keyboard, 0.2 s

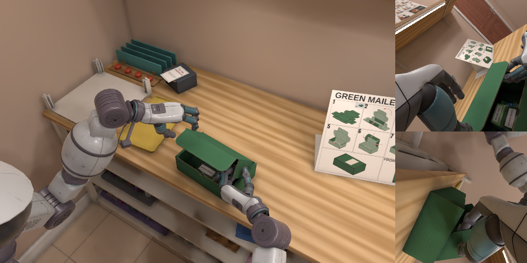R 105 861 637, 25 11 96, -97 1 25, 0, tips 15 47 152, 30 67 154, 6 68 153. L -80 737 721, 30 90 33, -92 36 -17, 55, tips 21 -21 153, 30 -95 154, 5 -96 154. Base. Camera 1770, -3 72 69, 100 4 0

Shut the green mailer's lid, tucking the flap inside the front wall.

R> x1 index 0 1 1 L> d28 r3 s7 k6 q5 j1 z5 thumb 0 1 0 index 0 -1 0 middle 0 -1 0
